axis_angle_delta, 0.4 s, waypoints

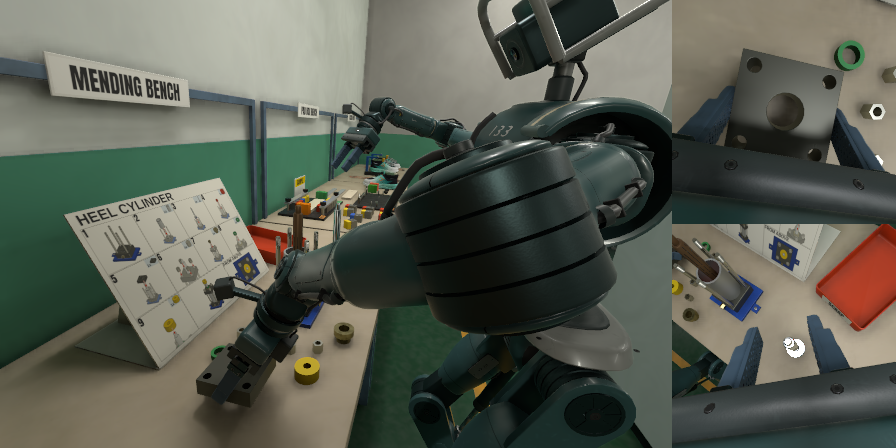R 459 -232 316, 45 45 -77, 71 -70 0, 46. L 486 299 48, 49 0 -87, -1 -100 0, 88. Base. Camera 255 674 430, 22 -93 -30, -97 -24 5

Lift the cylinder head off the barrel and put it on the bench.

right position: -0.1 -0.1 0.0; rotation: 0.48 -0.87 -0.12 0.1
left position: -0.1 -0.1 -2.9; rotation: 0.05 -0.97 0.24 0.3; gripper: 7.8
base: 0.0 0.0 0.0
